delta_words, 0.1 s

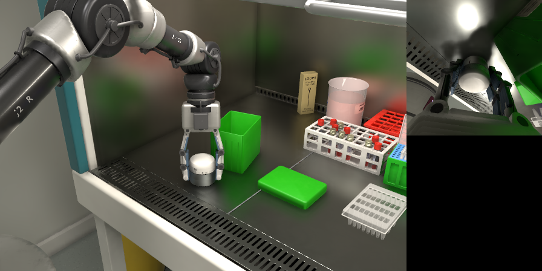R -16 526 840, -1 97 -25, 100 0 -1, 61. Camera 562, -1 46 89, 100 3 0

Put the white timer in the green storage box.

R right 4 up 27 near 3 tipnear 3 ccw 6 tipleft 2 close 8
